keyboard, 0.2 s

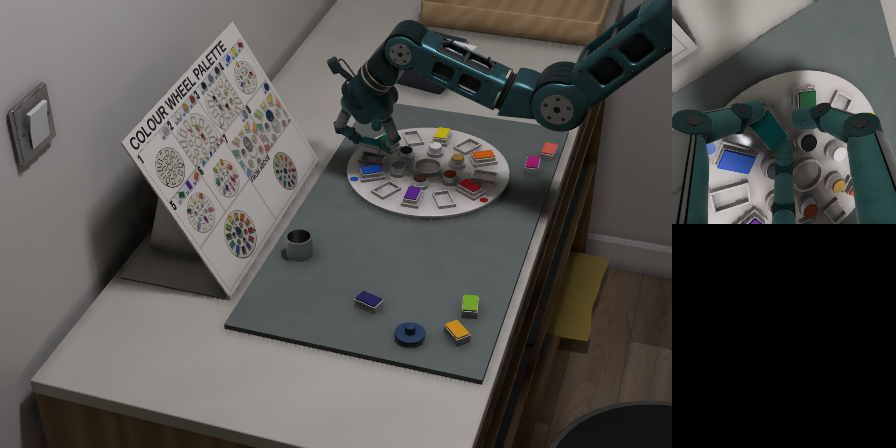R 41 1053 1739, 7 91 42, 98 -14 15, 33, tips 0 -29 152, 15 9 148, -24 14 152. Base. Camera 1121, -1 58 81, 100 3 0

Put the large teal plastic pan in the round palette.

> d1 f6 w1 x15
